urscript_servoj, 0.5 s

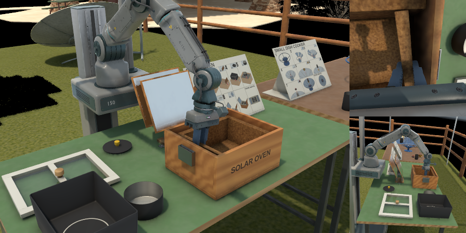R joints 0 50 8 89 -21 43 17, 631 29 127, 1 -14 -99, 8 -99 14, 19. Torso joints 598. Base. Camera 1415 -608 656, -76 52 -39, 57 82 -2
servoj([-0.0086, 0.8680, 0.1448, 1.5605, -0.3728, 0.7588, 0.2963])
rq_move(211)
set_torso([0.598])
set_base([0.000, 0.000, 0.0000])

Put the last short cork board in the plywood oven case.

servoj([-0.0026, 0.8860, 0.1248, 1.5580, -0.3770, 0.7415, 0.3090])
rq_move(255)
set_base([0.000, 0.000, 0.0006])
